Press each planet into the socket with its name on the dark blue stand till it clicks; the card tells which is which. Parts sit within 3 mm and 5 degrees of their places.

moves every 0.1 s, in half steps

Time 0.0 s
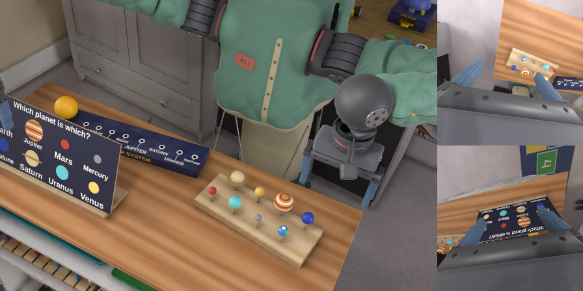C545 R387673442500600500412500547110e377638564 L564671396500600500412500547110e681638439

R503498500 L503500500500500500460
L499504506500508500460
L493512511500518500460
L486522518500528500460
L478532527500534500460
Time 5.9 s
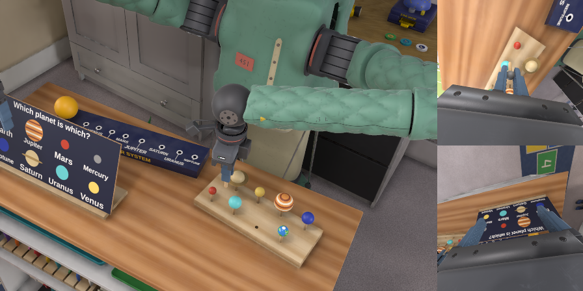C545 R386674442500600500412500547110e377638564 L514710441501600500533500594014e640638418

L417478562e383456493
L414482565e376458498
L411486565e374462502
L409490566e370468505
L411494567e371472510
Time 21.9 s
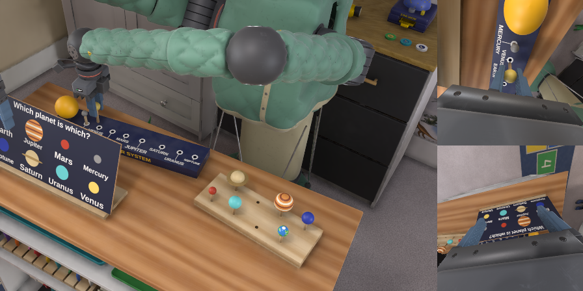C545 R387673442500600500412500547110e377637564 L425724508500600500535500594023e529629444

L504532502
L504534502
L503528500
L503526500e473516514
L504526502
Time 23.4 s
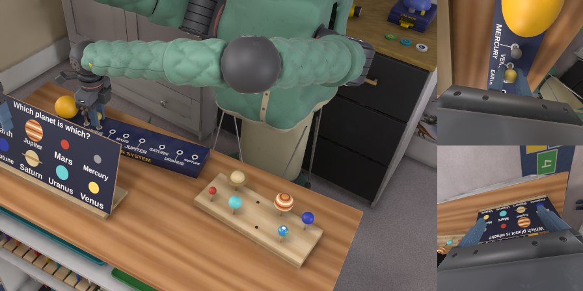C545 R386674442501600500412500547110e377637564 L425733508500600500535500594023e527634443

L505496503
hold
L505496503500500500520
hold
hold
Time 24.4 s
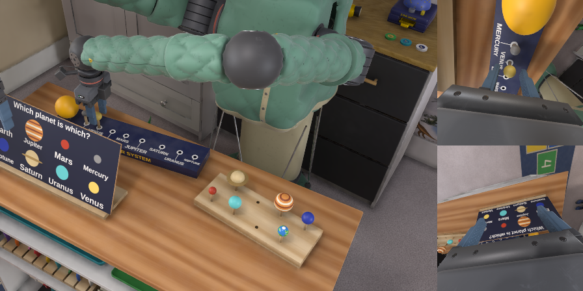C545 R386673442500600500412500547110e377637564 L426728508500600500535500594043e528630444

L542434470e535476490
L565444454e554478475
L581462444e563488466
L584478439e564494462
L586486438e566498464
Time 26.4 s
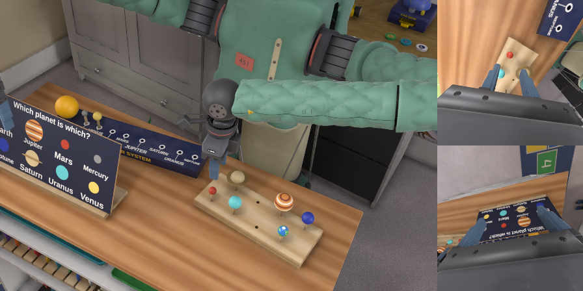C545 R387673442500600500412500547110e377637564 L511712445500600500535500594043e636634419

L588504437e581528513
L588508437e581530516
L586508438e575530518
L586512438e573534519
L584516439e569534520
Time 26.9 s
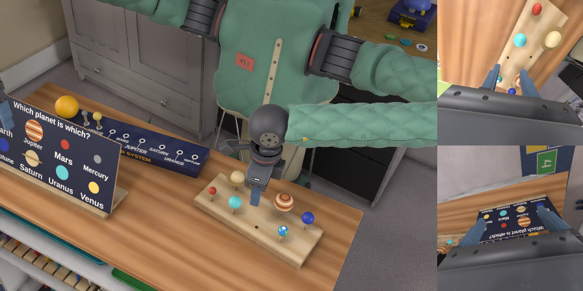C545 R387673442500600500412500547110e377638564 L534713427500600500535500594043e663645424

L577522445e558534518
L564528455e544530514
L539526472
L520522487
L508514497
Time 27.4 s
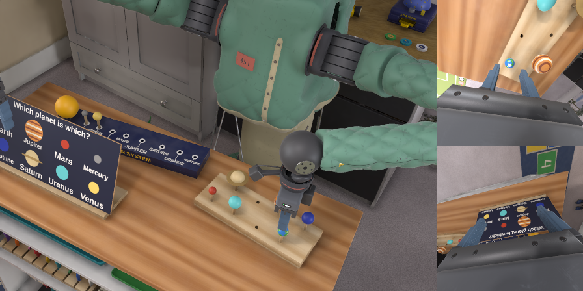C545 R387673442500600500412500547110e377638564 L550720416500600500535500594043e676654428

hold
hold
hold
L503520500
L502544499
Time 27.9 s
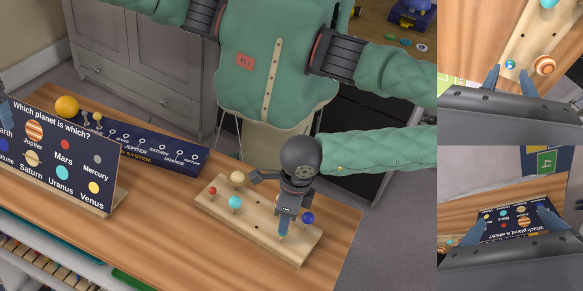C545 R387673442500600500412500547110e377638564 L550724415500600500535500594043e676655428

L502558499e482508486
L501560502
L501542502
L504526502
L504512502
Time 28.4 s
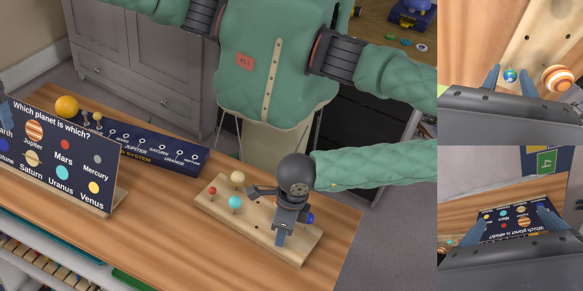C545 R387673442500600500412500547110e377638564 L550735415500600500535500594043e675659426

hold
hold
L500500500500500500460
L500500500500500500460
L503500500500500500460
L503500500500500500475
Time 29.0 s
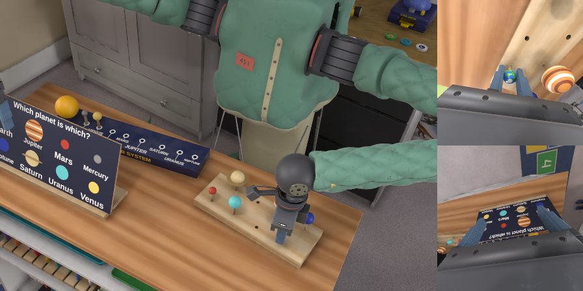C545 R386674442500600500412500547110e377638564 L550735415500600500535500594024e674659426

L503496500
L503474500
L500448503e492472503
L486428518e480460500
L470420536e465452494
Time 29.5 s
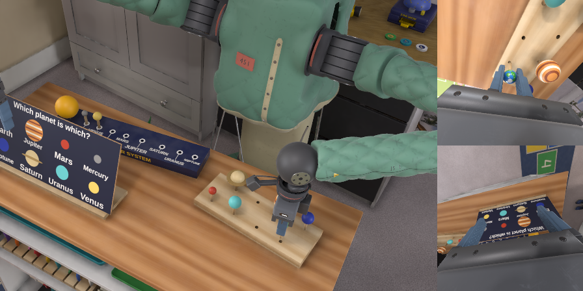C545 R387673442500600500412500547110e377638564 L549728416500600500535500594024e674655427

L449432552e440442486
L435454566e423440479
L429470571e410444476
L426478571e403448477
L424482572e399450478
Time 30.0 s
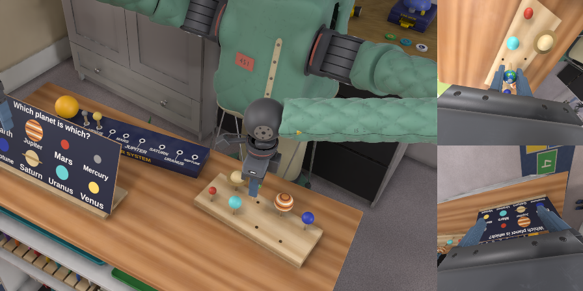C545 R386674442500600500412500547110e377638564 L530713434501600500535500594024e656641422

L424488572e391452481
L421492572e385454483
L422494569e382458488
L420496570e377460492
L417498570e372464496
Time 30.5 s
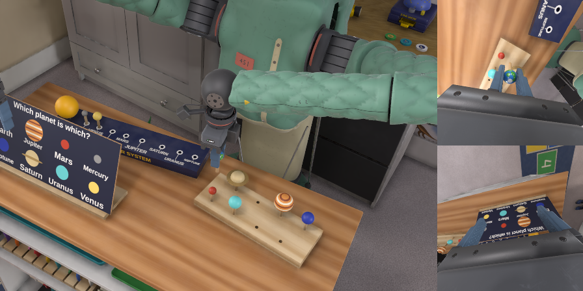C545 R387674442500600500412500547110e377638564 L508711454501600500535500594024e628630419

L419500568e372468501
L418500567e370472505
L416502568e368476509
L416504565e368480517
L418506564e372484521
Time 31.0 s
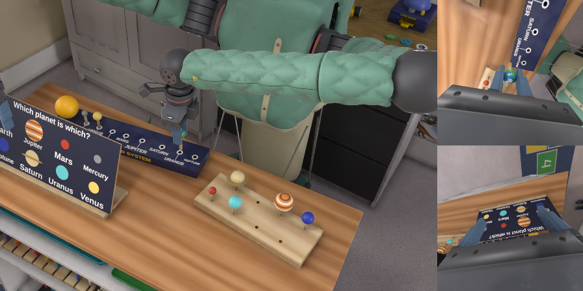C545 R386674442500600500412500547110e377638564 L484711472501600500535500594024e596623421

L417506562e373488526
L414508562e371492530
L412510563e371498533
L416512561e377502538
L414514559e378506542
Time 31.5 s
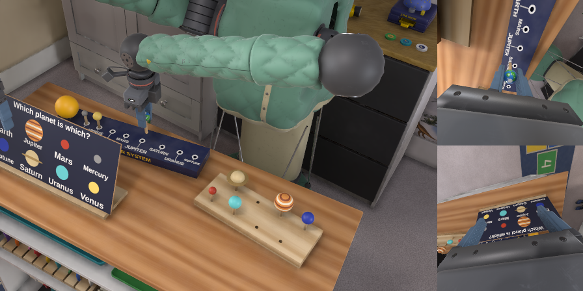C545 R386673442500600500412500547110e377637564 L462713487501600500535500594024e566621428

L415518557e379514544
L416522555e383518546
L425528551e392524544
L438530541e407526540
L461528525
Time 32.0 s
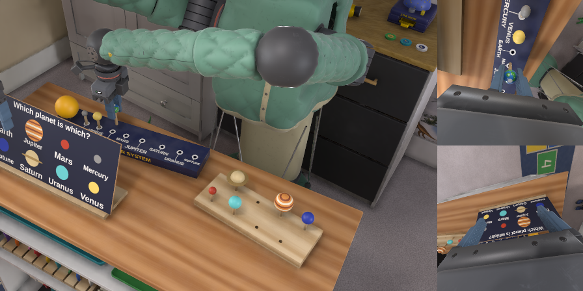C545 R386674442500600500412500547110e377637564 L438721503501600500535500594024e541625438

L486522511
L500512503
hold
hold
hold
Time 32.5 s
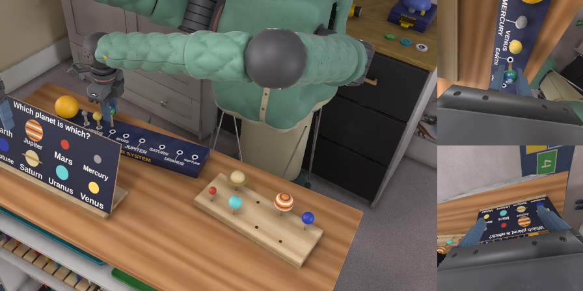C545 R387673442500600500412500547110e377637564 L436724504500600500535500594024e538627439

L500516500
L500532500
L500534500
L500528500e472516509
L503524500e473512511
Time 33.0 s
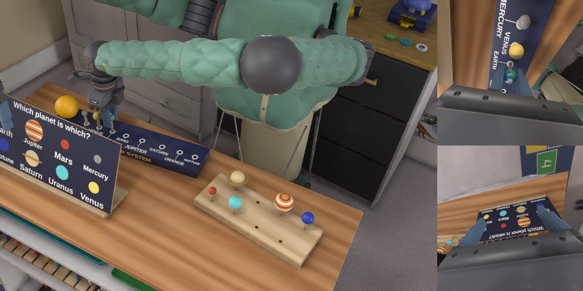C545 R386674442500600500412500547110e377637564 L435731504501600500535500594024e535630439

L506522501e473516508
L506524501e472522507
L506526501e471522508
L504528499
hold
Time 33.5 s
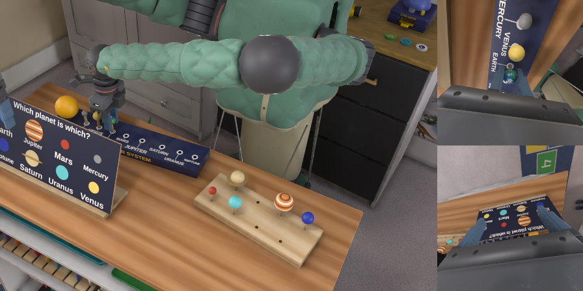C545 R387673442500600500412500547110e377637564 L435733504499600499535501594024e534631439

hold
hold
L504512499
L504500499
L504496499
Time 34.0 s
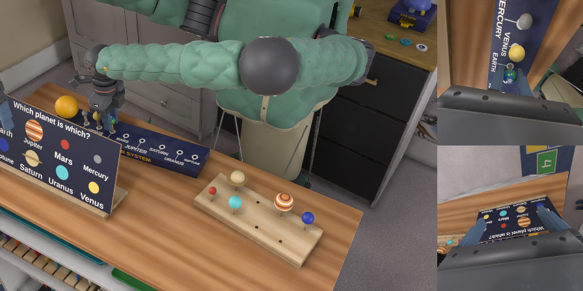C545 R386674442500600500412500547110e377637563 L435733504500600500535500594024e535631438

hold
hold
hold
L504496499500500500513
hold
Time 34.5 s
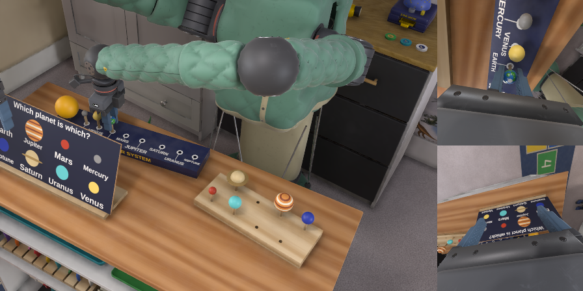C545 R386673442500600500412500547110e377637564 L435733504500600500535500594024e535631438

hold
hold
L503496500
L501480502
L504460499e493488513
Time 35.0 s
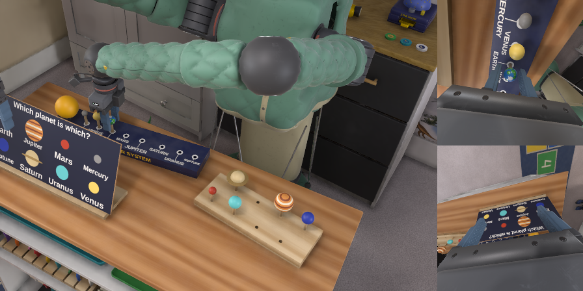C545 R387673442500600500412500547110e377637564 L435731504500600500535500594037e536630438

L519438488e513476507
L536426474e535472496
L558438457e551480481
L572458443e562490472
L582474436e571496467
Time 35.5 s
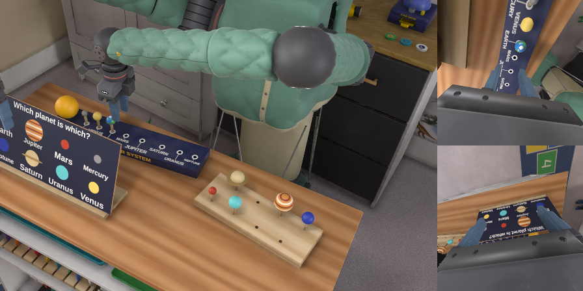C545 R387673442500600500412500547110e377637564 L444716497500600500535500594037e553622433

L582482436e571500467
L579488436e571502470
L579492433e575504472
L581494434e577506475
L581496434e578508477
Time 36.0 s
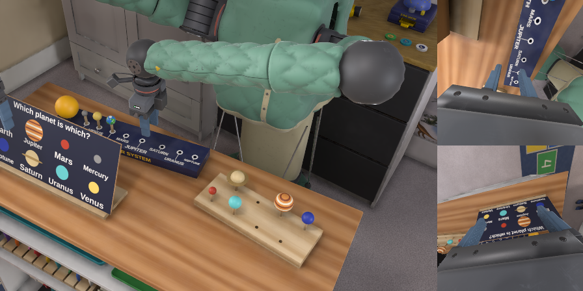C545 R387673442500600500412500547110e377637564 L469711477500600500535500594037e580623423

L583498435e581510480
L584498435e580512483
L582502436e582514484
L582506436500502500500e580518488
L582512436e579522491
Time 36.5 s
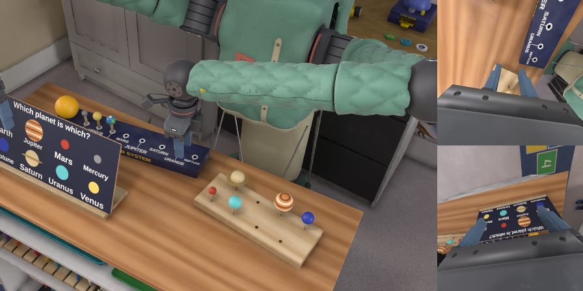C545 R387673442500600500412500547110e377637564 L491712459500600500535500594037e609627418

L582518436e576524494
L571524445
L558532454
L536532474
L516524488
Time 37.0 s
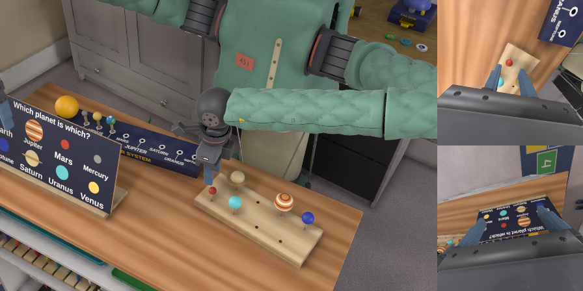C545 R387673442500600500412500547110e377638564 L508719446500600500536500593037e629636416

L506512498
hold
L503500500
hold
L503504500
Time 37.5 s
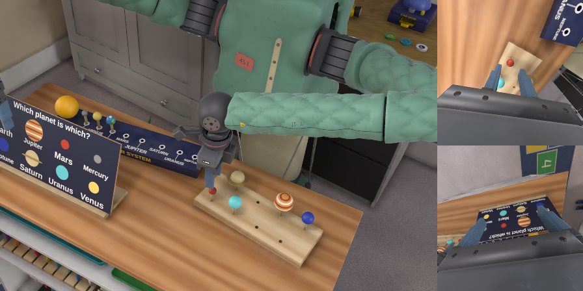C545 R387673442500600500412500547110e377637564 L508721445500600500536500593037e629637416

L503522500e475498497
L503542500e471506492
L501556502e467518487
L501562502e466522486
L503546500
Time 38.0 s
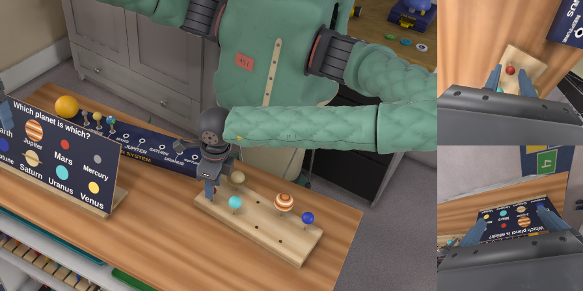C545 R387674442500600500412500547110e377638564 L508732445500600500535500594037e626641414

L503528500
hold
L503504500
hold
hold
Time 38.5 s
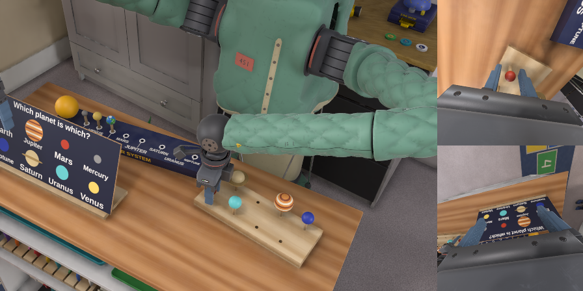C545 R387673442500600500412500547110e377638564 L508736445500600500536500593037e625643413

L501498502500500500463
hold
hold
hold
hold
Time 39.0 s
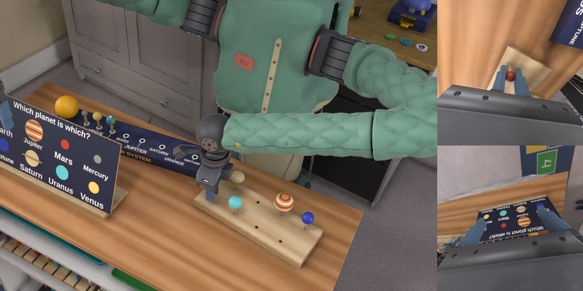C545 R387673442500600500412500547110e377638564 L508736445500600500536500593018e625643413

hold
L503496500
L503476500
L500450503
L484434518e470456513
L461432535
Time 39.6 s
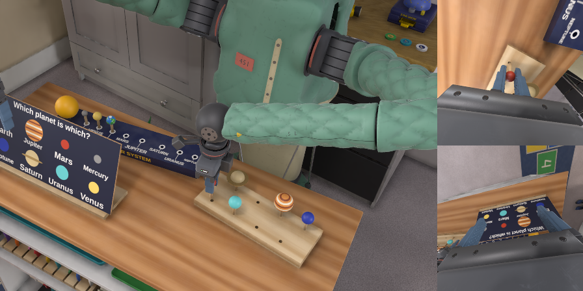C545 R387673442500600500412500547110e377638564 L507727447500600500535500593017e625638415

L442448553
L431464564e393460510
L426476568e386462513
L426482568e384470514
L426488571e382476518
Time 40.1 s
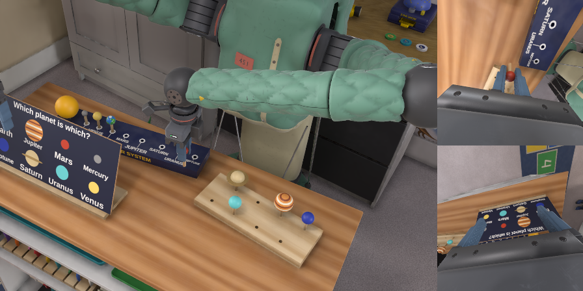C545 R386674442500600500412500547110e377637564 L487717463501600500536500593017e601628418

L427490569e380480522
L426494571e380484525
L425496569e381486530
L423500570e377492535
L425502569e380496538
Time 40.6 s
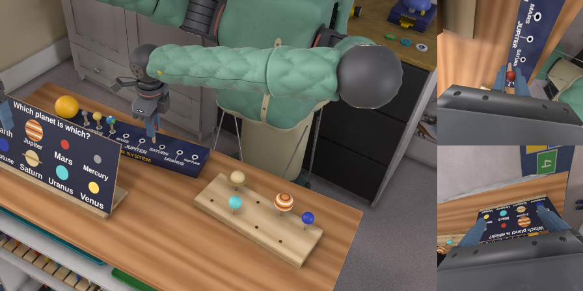C545 R387674442500600500412500547110e377637564 L466716482501600500536500593017e573624424

L426510568e382500541
L429516568e384508543
L438524561e394514540
L451532548e409518536
L471530528
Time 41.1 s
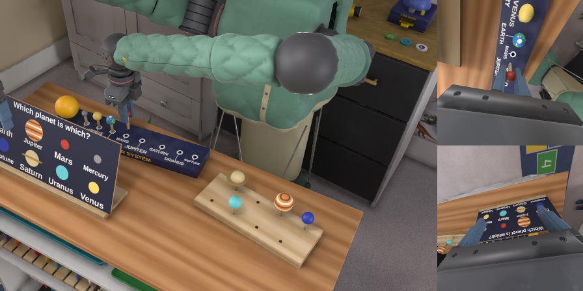C545 R386674442500600500412500547110e377637564 L447721499501600500535500594017e549625433

L491524512
L502512503
hold
hold
hold
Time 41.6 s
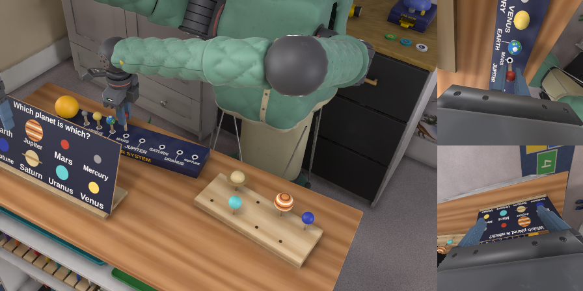C545 R387673442500600500412500547110e377637564 L446724501500600500536500593017e547626434

L500516500500498500500
L500530500
L500534500
L503528500
L503524500e472512509
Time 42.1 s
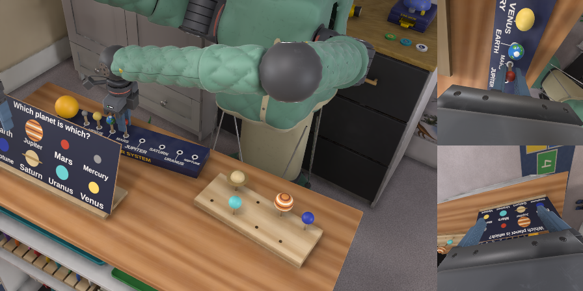C545 R386674442500600500412500547110e377637564 L445731501500600500535500594017e544630433

L504524502e470512511
L504526502e469516509
L506526501
L506528501
hold
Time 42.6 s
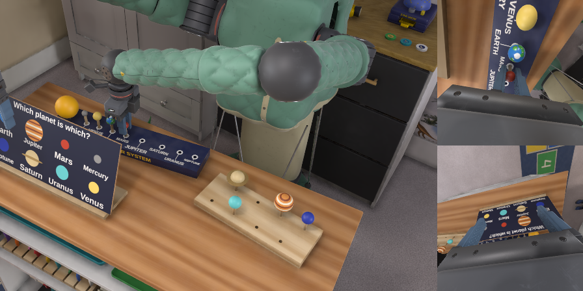C545 R387673442500600500412500547110e377637564 L446734501499600500535501594017e543630433

hold
L503512500
L504500502
L504496502
hold
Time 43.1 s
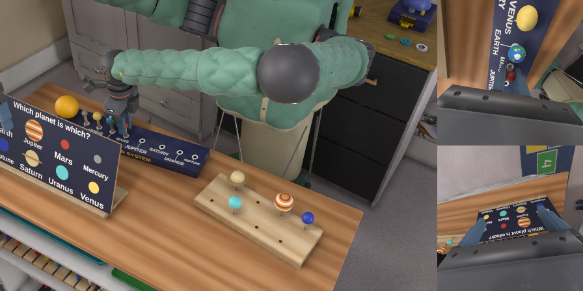C545 R386674442500600500412500547110e377637564 L445734501500600500535500594017e543631433

hold
hold
L504496502500500500540
L504496502500500500540
L504496502500500500540
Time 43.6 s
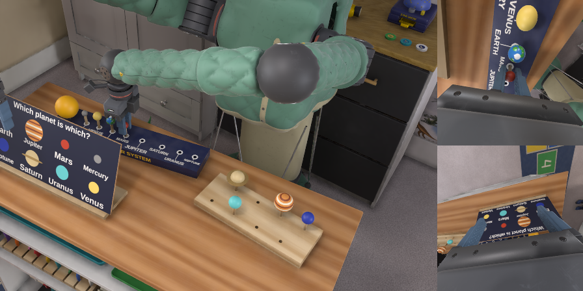C545 R387673442500600500412500547110e377637564 L446734501500600500535500594018e544630433

L503496500500500500532
hold
hold
L503498500
L503480500
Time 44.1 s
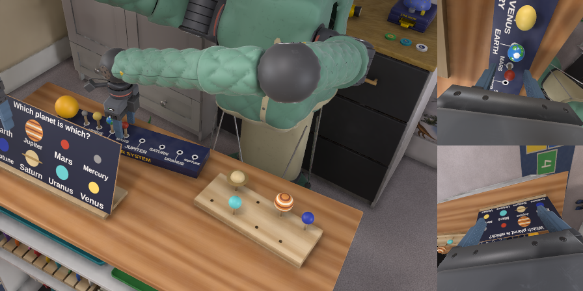C545 R387673442500600500412500547110e377637564 L446733501500600500535500594057e544630433

L506460498e496486511
L525440486e521474504
L547430473e545472493
L572442459e564480481
L589458448e579488474
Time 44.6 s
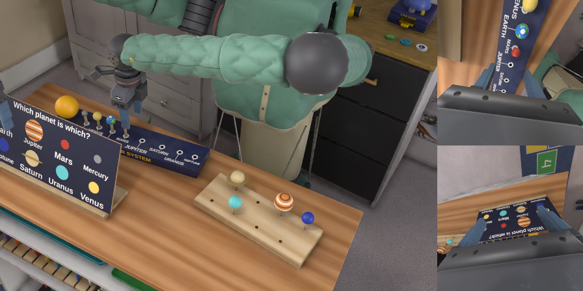C545 R387673442500600500412500547110e377637564 L455718495500600500535500594060e559623430

L594474445e580496473
L592482443e582500474
L590486443e584502478
L591488441e589504481
L592490443e592506484
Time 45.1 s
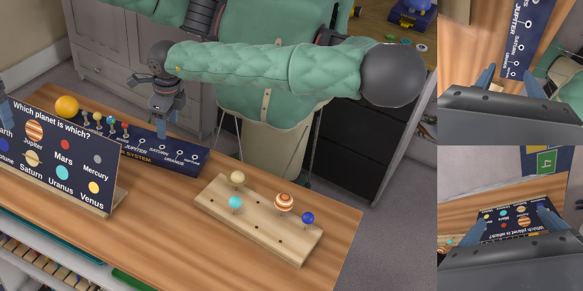C545 R387673442500600500412500547110e377637564 L480712479499600500535500594060e589623422

L594490445e594508487
L595490443e597512490
L597492442e599516494
L595494443e597520498
L595496443e601522502
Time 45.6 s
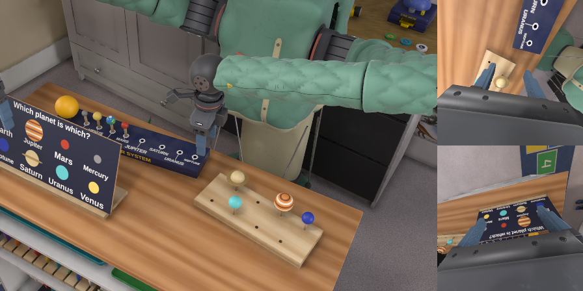C545 R387673442500600500412500547110e377637564 L506710464499600500535500594060e622628419

L597498442e602526507
L597500442e601528512
L595500443e598532515
L594504445e593536519
L596508440e594542523
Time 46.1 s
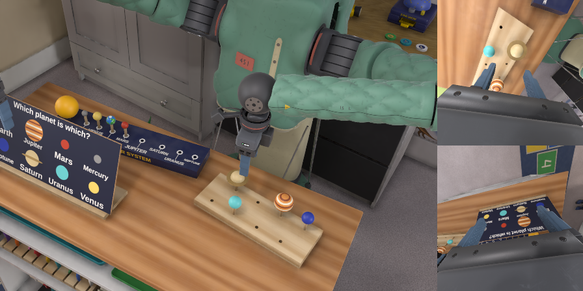C545 R387673442500600500412500547110e377637564 L529710449500600500535500594060e656639423

L592514446e588544525
L583522450e575542525
L569528459e556536520
L543528474
L521522488
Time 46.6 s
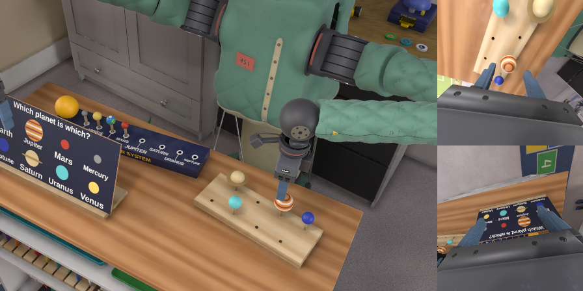C545 R387673442500600500412500547110e377638564 L551716436500600500535500594060e678652430

L508514497
hold
hold
hold
L503524500
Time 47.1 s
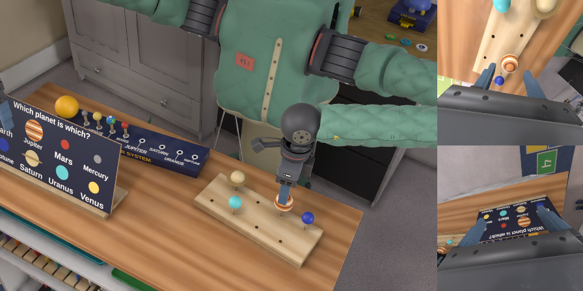C545 R387673442500600500412500547110e377638564 L552718435500600500535500594060e678653430

L503550500
L503566500e482512484
L503568500e479512483
L503552500e482506486
L503532500e486506488
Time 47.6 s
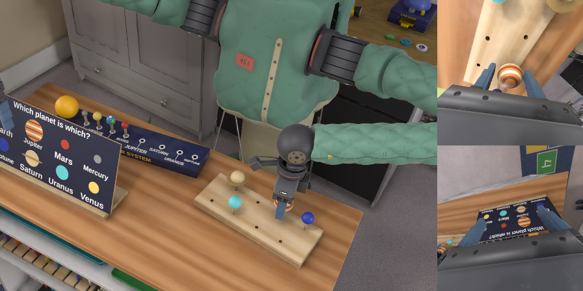C545 R387674442500600500412500547110e377638564 L552733435500600500535500594060e677658428

L501514502e485500491
hold
hold
L503500500
L503500500500500500460
